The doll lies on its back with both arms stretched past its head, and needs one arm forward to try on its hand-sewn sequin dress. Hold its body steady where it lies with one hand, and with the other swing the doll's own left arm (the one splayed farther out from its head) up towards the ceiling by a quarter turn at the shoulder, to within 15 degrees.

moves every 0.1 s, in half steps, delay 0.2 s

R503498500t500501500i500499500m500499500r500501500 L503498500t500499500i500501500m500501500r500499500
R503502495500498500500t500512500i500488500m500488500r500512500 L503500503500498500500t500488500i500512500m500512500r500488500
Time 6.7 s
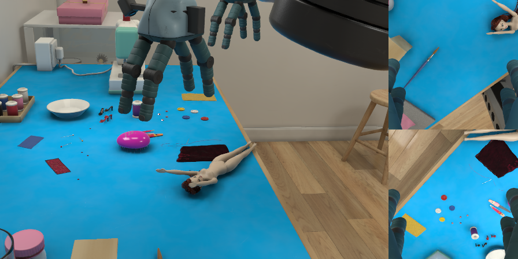C522 R528545491500600500437500422112t519434631i519566631m481566631r481434631e604501495 L495547388500600500562500578112t519566631i519434631m481434631r481566631e528504320

R502504487498496501500 L502504509500494500500
R502510477497494503500t500511499i500489499m500489499r500511499 L500510516499488498500t500489500i500511500m500511500r500489500
R501516465496490501500t500511499i500490499m500490499r500510499 L500516524500480497500t500489500i500511500m500511500r500489500
R499522453494486502500t500512500i500489500m500489500r500511500 L499522530500474497500t500489500i500511500m500511500r500489500
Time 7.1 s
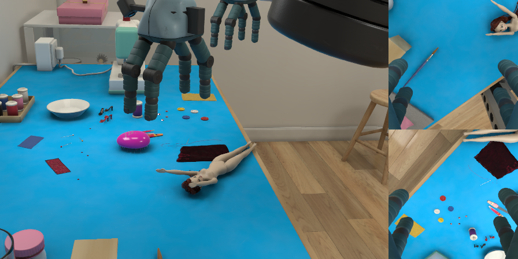C522 R528546490500600500438500421097t519444632i519557632m481557632r481443632e604501494 L495547389500600500561500579098t519556631i519442632m481442632r481558632e528503320

R499528443494484502500t500513500i500488500m500488500r500512500 L499526535500470497500t500489500i500511500m500511500r500489500
R498530439493482504500t500513500i500488500m500488500r500512500 L499530538500468497500t500489500i500511500m500511500r500489500
R498530436491482502500t500512500i500488500m500488500r500512500 L498532541500468497500t500489500i500511500m500511500r500489500
R498532436491482502500t500512500i500488500m500488500r500512500 L497532539500466497500t500489500i500511500m500511500r500489500
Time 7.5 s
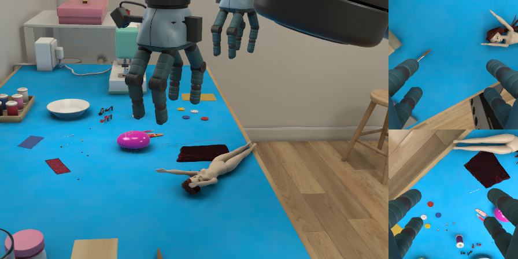C522 R527549483499600497444497417071t519458631i519545631m481545631r481455631e603503494 L495551393502600500549499587073t519543631i519455631m481455631r481545631e526501324

R498532436493482504500t500512500i500488500m500488500r500512500 L497532539500466497500t500488500i500512500m500512500r500488500
R498532436493482504500t500512500i500488500m500488500r500512500 L497532539500466497500t500488500i500512500m500512500r500488500
R498534436493482504500t500512500i500488500m500488500r500512500 L497532539500468497500t500494499i500512499m500512499r500488499
R498534439491482502500t500512500i500488500m500488500r500512500 L499534538502468496500t500495499i500506499m500506499r500494499
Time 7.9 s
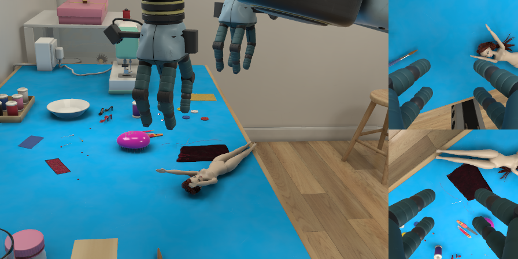C522 R526555471498600492454492412042t519473631i519531631m481531631r481469631e602506493 L494557401505600500530499595046t519530632i519467632m481467632r481533632e523500331

R497536442491482502500t500505500i500487500m500487500r500513500 L497536537502468496500t500498499e487494537
R497538442493482504500t500505500i500494500m500494500r500506500 L497536537500466497500t500493499i500508498m500508498r500492498
R499538443493482504500i500494500m500494500r500506500 L497536534500466497500t500501500i500501500m500501500r500499500
R500540445493482504500t500504499i500495498m500495498r500505498 L497536534500466497500t500495499i500509498m500509498r500491498
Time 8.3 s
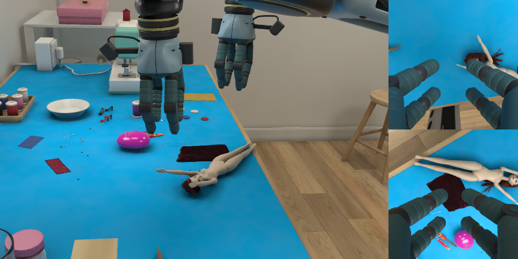C522 R525562458498599487466487407012t519487631i519515631m481515631r481485631e599510490 L493564408508600501508498600028t519521630i519477631m481477631r481523631e520499337

R500540448493482504500t500509497i500487495m500487495r500513495 L499538533500468497500t500502501i500499501m500499501r500501501
R498542449493482504500t500500501i500499500m500499500r500501500 L498538531500468497500
R499544453493482504500t500498501 L498540528500468497500
R499546456493482504500i500503502 L498540525502466496500
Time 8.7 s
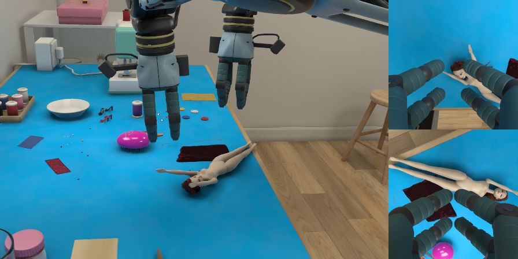C522 R524569450498599483475483405001t519492630i519509630m481509630r481491630e597515487 L492570414510600502490499599019t519518630i519483630m481483630r481517630e518499344

R499548459491482502500 L498540525502466496500e491526523
R500546463493482504500t500499500 L498540523500468497500e491528523
R501544467493484504500 L500538518500472497500
R500536476494486502500 L500532513500476497500
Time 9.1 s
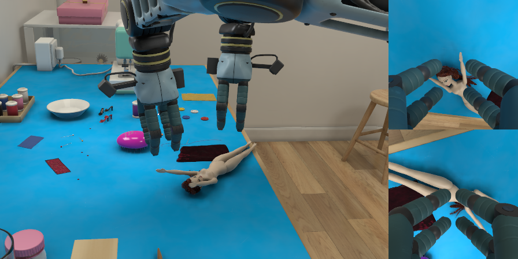C522 R523577441498598478486478403004t519490631i519510631m481510631r481490631e595520483 L491578419512599505469499595024t519521631i519480631m481480631r481520631e516502349

R501528483496490501500 L499524508500482497500
R502516490498494501500 L501514504500488500500
hold
L503500500
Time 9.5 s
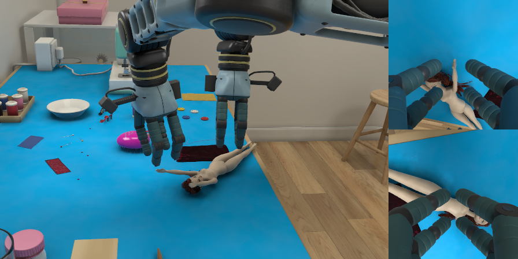C522 R523585436500597474496474403005t519489631i519510631m481511631r481489631e594524480 L490585421513599506454500589025t519521631i519480631m481480631r481520631e515506352

hold
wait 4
R506498500 L506496500
hold
hold
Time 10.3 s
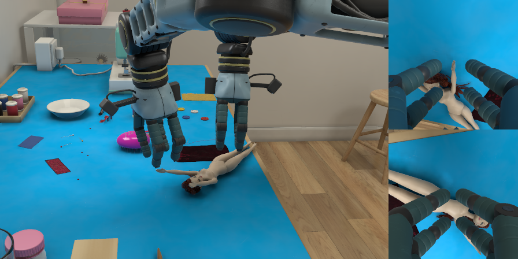C522 R523585436499597475496475403005t519489631i519510631m481511631r481489631e594524479 L490585422512599507453500588025t519521631i519480631m481480631r481520631e515506352

hold
R503500500 L503500500
R503508500 L501508502
R501520502498500501500 L501518502
R501532502 L500528500
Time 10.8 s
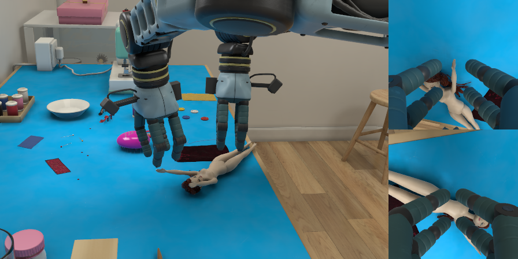C522 R523585436499597475496475403005t519489631i519510631m481511631r481489631e594524480 L491585422512599507453500588025t519521631i519480631m481480631r481520631e515506352

R501538502 L500534500
R502538499 L500536500500500500500
R503532497 L500536500
R504524499 L502532499
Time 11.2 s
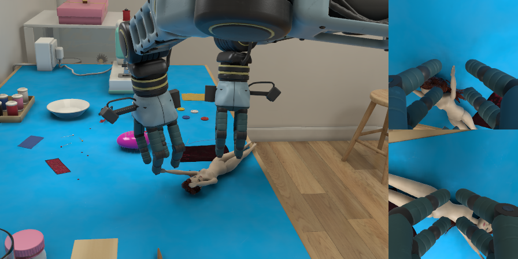C522 R523590436499597474496474404005t519489631i519510631m481511631r481489631e594527479 L490589422513599507453500588025t519521631i519480631m481480631r481520631e515508353

R503516500500500500500 L502528499
L502520499
L500514500
hold
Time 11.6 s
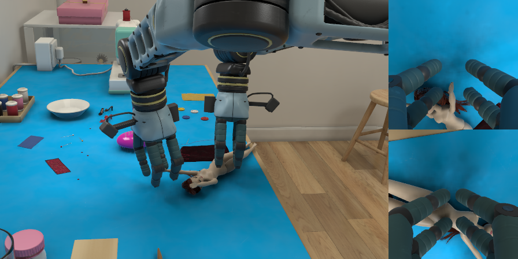C522 R523595436499597474497474404005t519489631i519510631m481511631r481492630e594529478 L490596422513599507453500588025t519521631i519480631m481480631r481520631e514510355

Rr500494503
hold
Rr500492504
hold
Rr500491505
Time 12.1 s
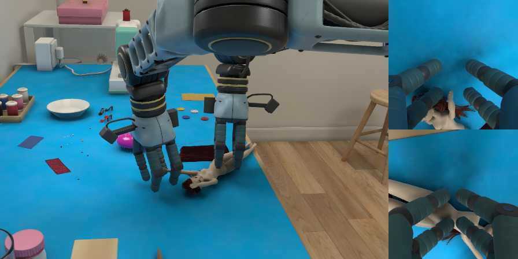C522 R523595436499597474497474404005t519489631i519510631m481511631r481493629e594529478 L490598422513599507453500588025t519521631i519480631m481480631r481520631e514511356

R503506500r500490505
R504510499r500489505
Rr500488505
Rr500487505
Rr500486505
Rr500485505
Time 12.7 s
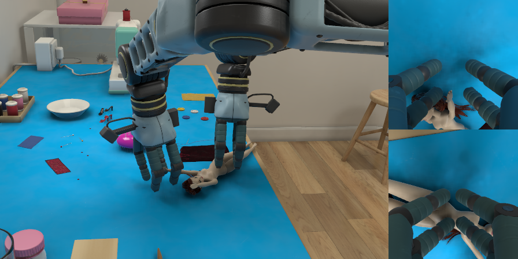C522 R523595436498597474497474404005t519489631i519510631m481511631r481494630e594529478 L490597422513599507453500588025t519521631i519480631m481480631r481520631e514511356

Rr500484505
Rr500483505 Lt500495500i500505500m500505500r500495500
Rr500482506
R503510500r500481506 Lt500495500i500505500m500505500r500495500
